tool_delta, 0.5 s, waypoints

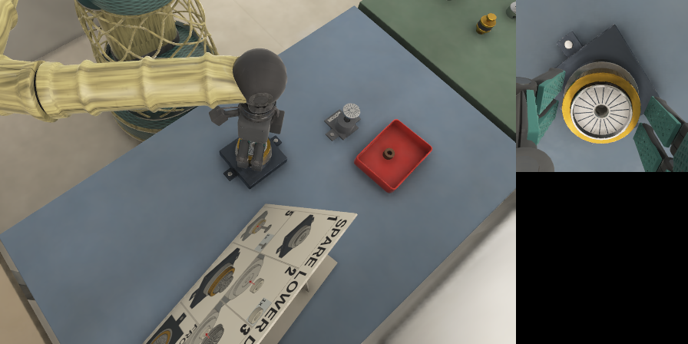R 20 711 359, 0 100 0, 21 0 98, 82. Camera 776, 3 92 39, 100 -4 0

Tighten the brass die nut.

R500500500500500500471
